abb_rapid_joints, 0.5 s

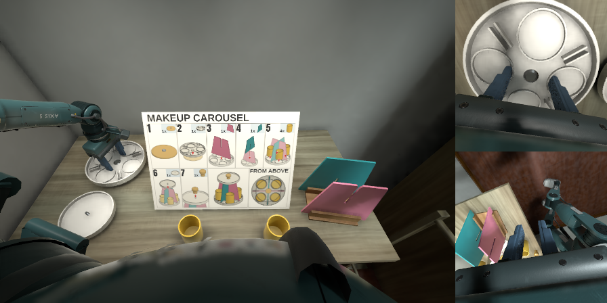R joints 102 93 -99 119 -75 90 -79, 317 -376 241, -7 24 -97, -97 -25 1, 25. L joints 86 74 -122 74 -81 55 -89, 399 554 34, 0 2 -100, -100 -4 0, 63. Torso joints 456. Base. Head 19 48. Camera 104 27 582, 63 22 -74, 33 -95 0
T_ROB_R: MoveAbsJ [102.2,93.3,-99.5,118.9,-74.8,90.1,-78.5], vmax, fine, tool0;
T_ROB_R: g_MoveTo 25.2;
T_ROB_L: MoveAbsJ [85.9,73.6,-122.3,74.3,-81.3,54.8,-88.9], vmax, fine, tool0;
T_ROB_L: g_MoveTo 63.0;
Set_torso [455.6];
Set_base [0.0,0.0,0.0];
Set_head [19.0,48.0];

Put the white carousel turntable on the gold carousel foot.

T_ROB_L: MoveAbsJ [85.6,73.6,-122.2,74.2,-80.8,54.9,-89.3], vmax, fine, tool0;
T_ROB_L: g_MoveTo 77.8;
Set_base [0.2,0.1,0.0];
Set_head [19.1,48.0];
